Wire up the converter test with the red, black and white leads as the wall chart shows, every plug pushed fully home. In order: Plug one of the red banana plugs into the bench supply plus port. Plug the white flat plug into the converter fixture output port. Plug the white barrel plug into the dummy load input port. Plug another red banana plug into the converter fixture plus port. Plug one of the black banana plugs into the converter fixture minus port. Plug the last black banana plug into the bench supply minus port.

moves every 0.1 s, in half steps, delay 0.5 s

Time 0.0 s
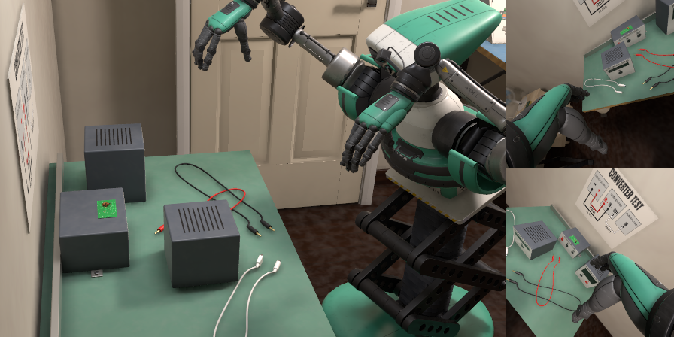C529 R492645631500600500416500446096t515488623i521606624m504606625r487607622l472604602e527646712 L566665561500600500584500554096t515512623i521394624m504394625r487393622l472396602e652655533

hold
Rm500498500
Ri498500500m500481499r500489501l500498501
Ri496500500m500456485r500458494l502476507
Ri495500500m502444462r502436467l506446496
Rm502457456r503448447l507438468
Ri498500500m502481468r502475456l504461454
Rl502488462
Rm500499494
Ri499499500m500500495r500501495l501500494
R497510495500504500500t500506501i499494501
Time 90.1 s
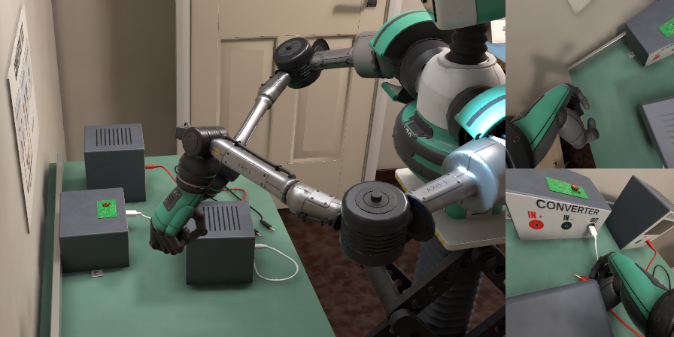C529 R469734583496598481415507552003t518534606i519561608m506544574r490540566l479539560e534649645 L478690513532594513587466537010t517471607i517435608m507456574r490460566l479461560e550638458

R500488500t502515491i503485490m500500497r500500497l501500497
R495482497t503521486i505479485
R492480494t503520487m500500497r500500497
R487480489t502518489i504482488m500500497r500500497l501500498
R480480486t501514492i503485491m500500497l501500498
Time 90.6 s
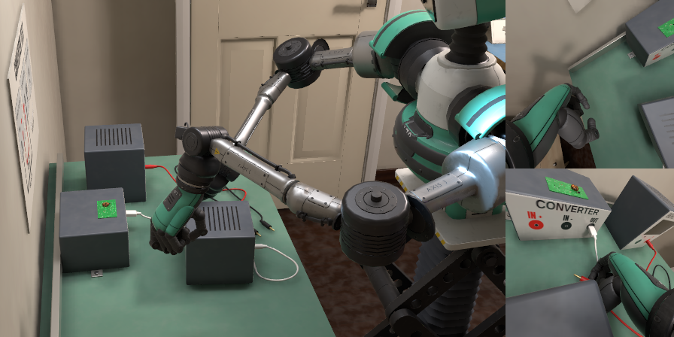C529 R469734583496598481415507552001t517535606i518558608m506544574r490540566l479539559e534649645 L478690513532594513587466537010t517471607i517435608m507456574r490460566l479461560e550638458

R478478487t500510495i502489494m500500497r500500497l500500498
R481480488t501509495i502490494m500500497r500500497l500500498
R490488492m500500497l500500498
Ri501490494m500500497r500501497l500501498
hold
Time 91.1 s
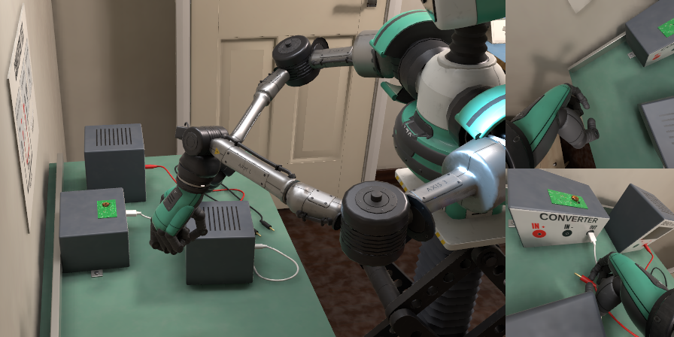C529 R467730581497598481415507552000t518537606i519556608m506544570r490540561l479539556e533648644 L479690513532594513587466537010t517471607i517435608m507456574r490460566l479461560e550638458

Rm500501498l500501499
Rt501508496i502491495m500501498r499501499l500501499
R500498498495506497500t500507497i501493496
R497498495490512492500t500505497r499502499l500501499
R494496493485516489500i501494497
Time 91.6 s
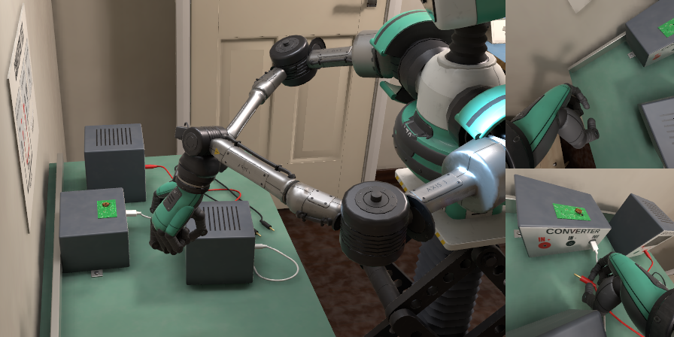C529 R464727579497598481415507552000t518536606i519556608m506544565r491540558l479540553e532647642 L478690513532594513587466537010t517471607i517435608m507456574r490460566l479461560e550638458

R491496490483520488500t500504498i501495497
R491496490482524486500
R491496490480526484500
R491496490478528485500i501496498
R491496488478528485500
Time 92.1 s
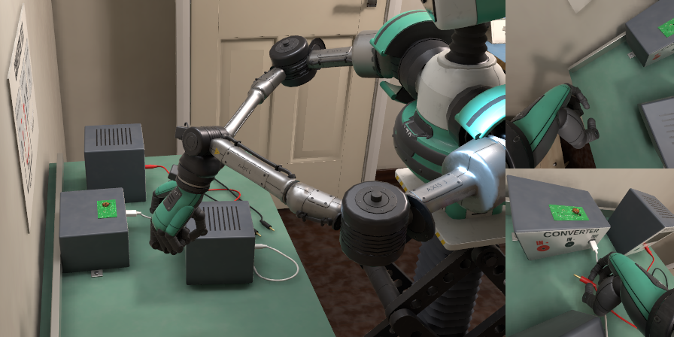C529 R463726579499597476419513557000t518536606i519556608m506545563r490542556l478541551e531647642 L478690513532594513587466537010t517471607i517435608m507456574r490460566l479461560e550638458

R490494484480526484500t501504498
R491496482480526484500m500500501r500500501
R493498479479526482500
R495498479477526483500l500500501
R494496475478528485500
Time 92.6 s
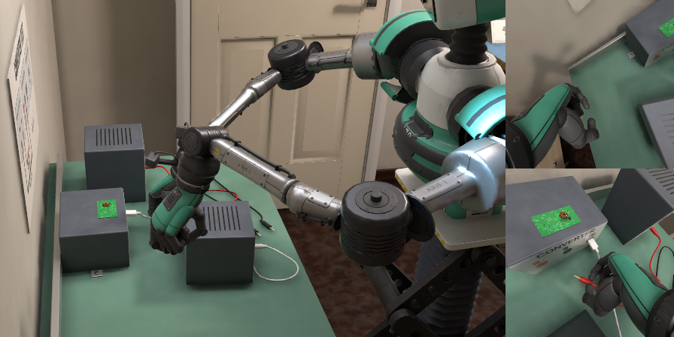C529 R461725575504591458437535570000t517536606i519556608m506545563r490543556l478542551e530648639 L478690513532594513587466537010t517471607i517435608m507456574r490460566l479461560e550638458

R495496472480528484500
R496498468480526484500
R496498468480526484500l501500500
R497498472483524488500m500500499r500501499l501500499
R496498476485518489500
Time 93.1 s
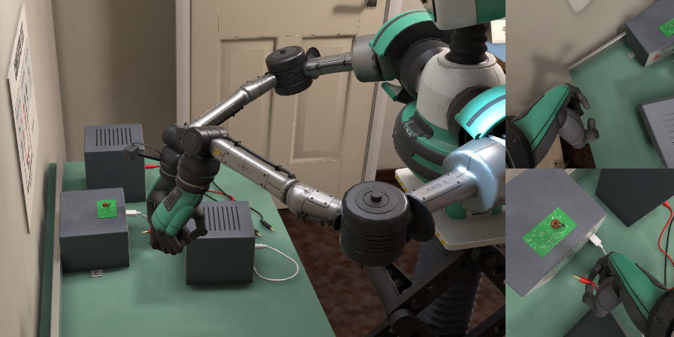C529 R459724569504580440462557573000t518536606i519556608m506545564r490543557l478542551e529650635 L478690513532594513587466537010t517471607i517435608m507456574r490460566l479461560e550638458

R498498482488514493500
R499498488493510496500
hold
hold
R500500500498500500500
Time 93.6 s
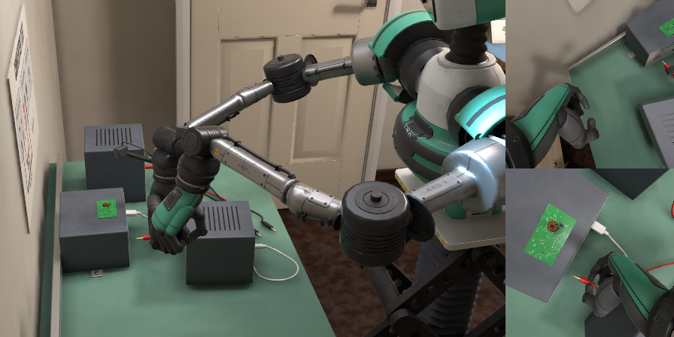C529 R457723560498568426488573567000t518536606i519556608m506545563r490543557l478542551e528653630 L478690513532594513587466537010t517471607i517435608m507456574r490460566l479461560e550638458

hold
hold
hold
hold
R494500501
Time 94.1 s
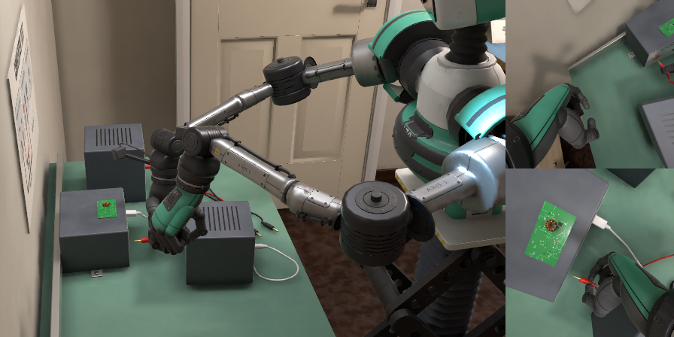C529 R457723558496564423494576564000t518536606i519556608m506545563r490543556l478542551e528654628 L478690513532594513587466537010t517471607i517435608m507456574r490460566l479461560e550638458

R486500501
R485500499
R489500497
R491500496
R491498498502500500500
R491498498
R491498498501502498500
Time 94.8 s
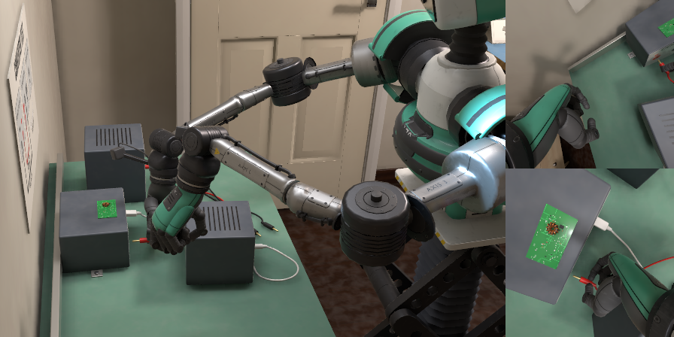C529 R455723558496563423494577564000t518536606i519556608m506545563r490543556l478542551e527654627 L478690513532594513587466537010t517471607i517435608m507456574r490460566l479461560e550638458

Rt501505498i501495497
Ri501494496
Rt501507497i501493496
hold
R496498499t502510495i502490494
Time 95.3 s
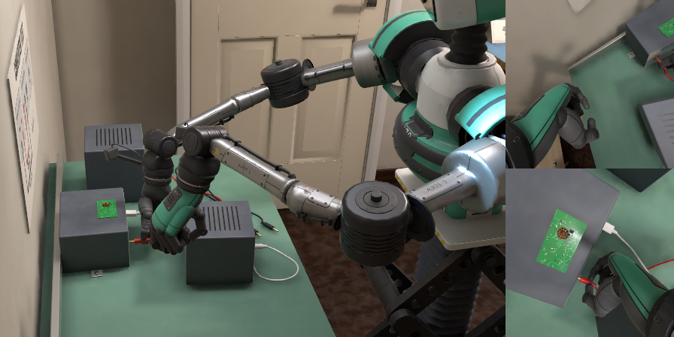C529 R453723558497564423494576564000t517536606i519556608m506545563r490543556l478542551e526654623 L479690513532594513587466537010t517471607i517435608m507456574r490460566l479461560e550638458

R493498498500502500500t503517490i504484489m500500501r500499501l500500501
R488496495500504500500t504521487i505481486
R484496494r500500499
R484498496i505480485r500501499l500500499 L498500500
R482498494m500501499
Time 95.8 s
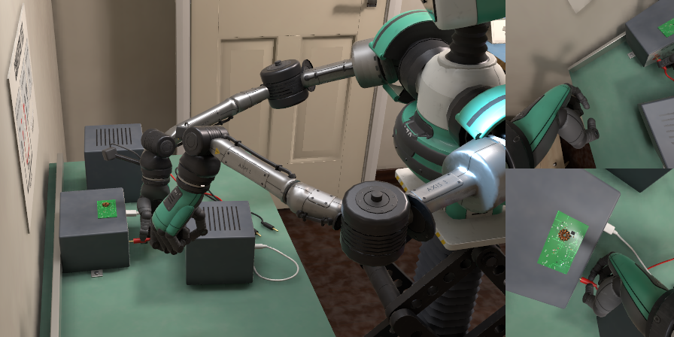C529 R452723558496564424495576564000t517536606i519556608m506545563r490543556l478542551e526654622 L479690513532594513587466537010t517471607i517435608m507456574r490460566l479461560e550638458

R482498494t505520487
R481500497
R481500497
R484500500
R486498503
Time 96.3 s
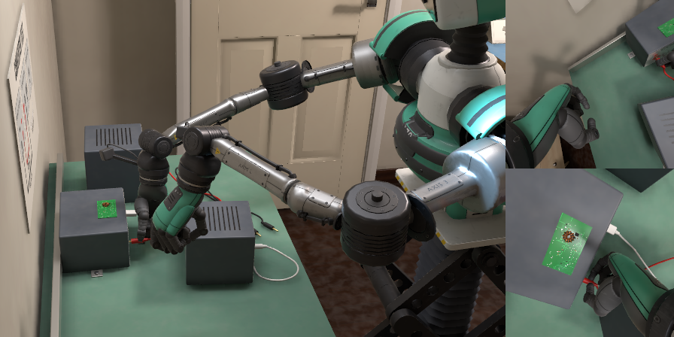C529 R451723557495565424497576565000t516537605i519556608m506545564r490543556l478542551e525654620 L479690513532594513587466537010t517471607i517435608m507456574r490460566l479461560e550638458

R486496501
R485494498
R484494496
R486494495
R494496499
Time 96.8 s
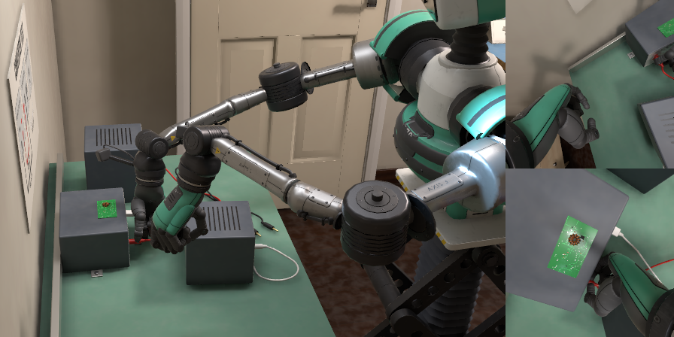C529 R449723557495565424497576565000t515537605i519556608m506545563r490543556l478542551e525653617 L479690513531594513587466537010t517471607i517435608m507456574r490460566l479461560e550638458

R500498502
R500500502
hold
hold
Rt503511494i503489493
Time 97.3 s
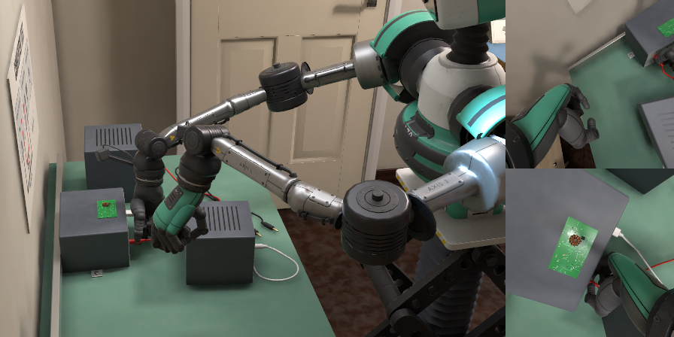C529 R448723557495565424497576565000t514538605i518556608m506545563r490543556l478542551e524653617 L479690514531594513587466537010t517471607i517435608m507456574r490460566l479461560e550638458

R500498500t499500500i500499500
Rt500499500i500501500
Rt500498500i500501500
Rt501498500i500502500
Rt500497500i500502500
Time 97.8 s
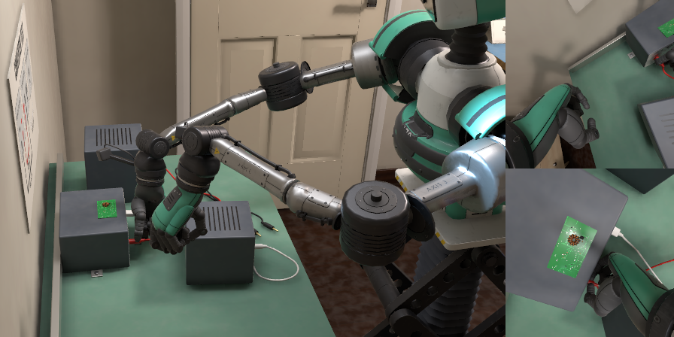C529 R449723557495564424496576565000t515537606i519556608m506545563r490543556l478542551e525654618 L478690513532594513587466537010t517471607i517435608m507456574r490460566l479461560e550638458

Rt501492502i499508499m500499504r500498503l501499503
Rt502494501i499509498m500498507r500499503l500499503
Ri499506499m500498507r500498506l501498506
Ri500501500m500499507l500499503
Rm500500505
